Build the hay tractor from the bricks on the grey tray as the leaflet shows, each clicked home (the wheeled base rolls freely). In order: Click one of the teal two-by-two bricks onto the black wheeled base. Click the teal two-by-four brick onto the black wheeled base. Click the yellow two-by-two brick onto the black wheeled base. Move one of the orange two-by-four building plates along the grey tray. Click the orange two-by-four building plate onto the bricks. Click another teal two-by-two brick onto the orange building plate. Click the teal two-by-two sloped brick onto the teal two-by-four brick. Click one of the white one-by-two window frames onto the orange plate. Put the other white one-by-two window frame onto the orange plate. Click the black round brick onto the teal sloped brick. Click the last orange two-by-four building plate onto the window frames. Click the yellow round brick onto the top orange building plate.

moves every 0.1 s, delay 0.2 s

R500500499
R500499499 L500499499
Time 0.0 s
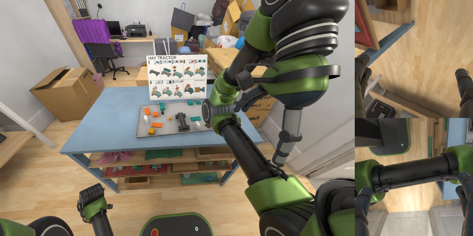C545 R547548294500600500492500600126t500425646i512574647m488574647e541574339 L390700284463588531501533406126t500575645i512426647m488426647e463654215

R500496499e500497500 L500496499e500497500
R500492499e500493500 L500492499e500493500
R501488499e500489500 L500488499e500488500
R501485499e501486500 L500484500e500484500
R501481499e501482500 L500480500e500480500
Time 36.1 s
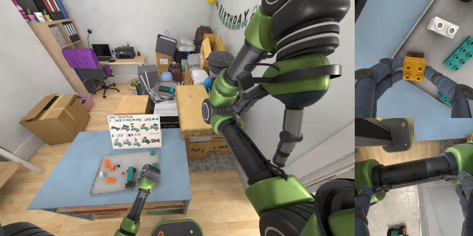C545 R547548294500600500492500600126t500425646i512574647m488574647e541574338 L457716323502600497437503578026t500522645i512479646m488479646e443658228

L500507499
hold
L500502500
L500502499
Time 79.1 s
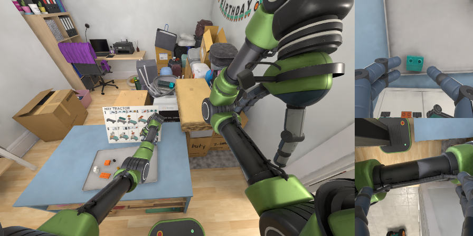C545 R547548294500600500492500600126t500425646i512574647m488574647e541573338 L451691377500598479400500501040t500529645i512472647m488472646e456630303

hold
hold
L499509499
L499518499501500500500
L499523498
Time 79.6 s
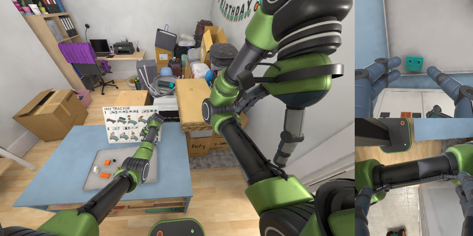C545 R547548294500600500492500600126t500425646i512574647m488574647e541573338 L450692377500598479400500501040t500529645i512472647m488472646e456630303

L499521498t500497500i500504500m500504500
L500514498t500491500i500505500m500505500
L500508499t500496500i500505500
Lt500496500i500505500m500505500
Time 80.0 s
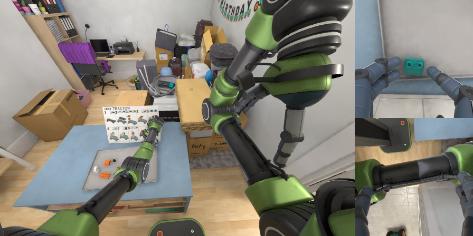C545 R547548294500600500492500600126t500425646i512574647m488574647e541573338 L450699377500598479400500501037t500528645i512474647m488474646e456630304

Lt500501500i500505500m500505500
Lt500497499i500502499m500502499
Lt500489497i500507498m500507498
Lt500480493i500513496m500512496
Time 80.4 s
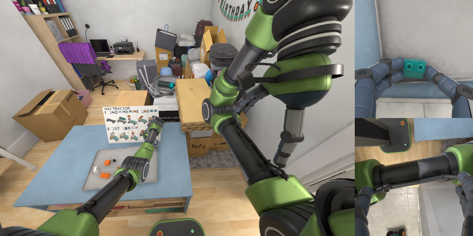C545 R547548294500600500492500600126t500425646i512574647m488574647e541573338 L450700377500598480400500501029t500524645i512478647m488478646e456630304

Lt500479492i500515495m500515496
R500498498 L500498499t500480492i500517494m500516495
R500494498e500497500 L500494499e500491503
R500488498e500491500 L500488499e500484503
R500481498e500484500 L500480499e500476503
